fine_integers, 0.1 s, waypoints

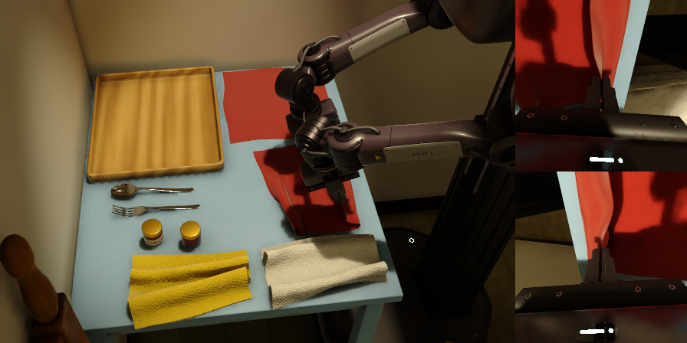R 270 -115 46, -41 1 -91, 91 0 -41, 2. L 271 42 48, -34 0 -94, -94 1 34, 2. Base. Camera 548 810 1039, -8 -65 -75, -99 12 0
26965,-11545,4604,-19904,-19812,4203,163,27109,4248,4817,20295,-20407,-3494,181,0,0,0

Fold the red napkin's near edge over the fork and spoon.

27680,-11472,3562,-19107,-19024,5355,282,27922,4202,3310,19614,-19686,-4700,322,-3,55,0
